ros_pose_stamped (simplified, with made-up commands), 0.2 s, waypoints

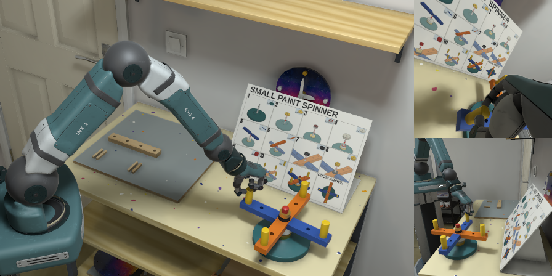R 626 88 124, 0 0 -100, 99 12 0, 8, tips 18 31 107, 18 62 108, 6 45 63. Camera 171 -995 1135, 23 78 -57, 96 -27 2
pose: {position: {x: 0.6257, y: 0.0879, z: 0.1239}, orientation: {x: -0.662, y: -0.750, z: -0.001, w: 0.001}}
gripper: {position: 0.0079}
thumb: {thumb_x: 0.0181, thumb_y: 0.0306, thumb_z: 0.1066}
index: {index_x: 0.0179, index_y: 0.0621, index_z: 0.1081}
middle: {middle_x: 0.0065, middle_y: 0.0450, middle_z: 0.0629}

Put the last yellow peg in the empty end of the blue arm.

pose: {position: {x: 0.6257, y: 0.0879, z: 0.1237}, orientation: {x: -0.663, y: -0.749, z: 0.000, w: 0.000}}
gripper: {position: 0.0114}
thumb: {thumb_x: 0.0181, thumb_y: 0.0271, thumb_z: 0.1067}
index: {index_x: 0.0180, index_y: 0.0651, index_z: 0.1081}
middle: {middle_x: 0.0065, middle_y: 0.0450, middle_z: 0.0628}
